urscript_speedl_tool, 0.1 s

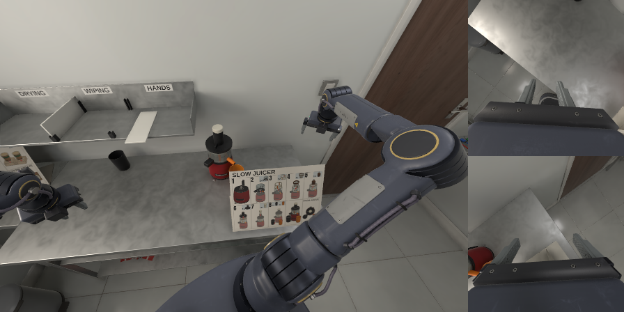R 367 475 592, 15 93 33, 91 0 -42, 110. L -512 510 252, -20 95 25, 77 0 64, 42. Base. Head -29 46. Camera 1603, 0 72 70, 100 0 0

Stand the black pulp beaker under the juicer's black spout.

speedl(in_tool([0.000, 0.000, 0.000, 0.00, 0.00, 0.00]), a=5) # right
rq_move(0) # right
speedl(in_tool([0.000, 0.000, 0.000, 0.00, 0.00, 0.00]), a=5) # left
rq_move(157) # left
set_base([0.143, 0.228, -0.62])
set_head([0.00, 0.00])
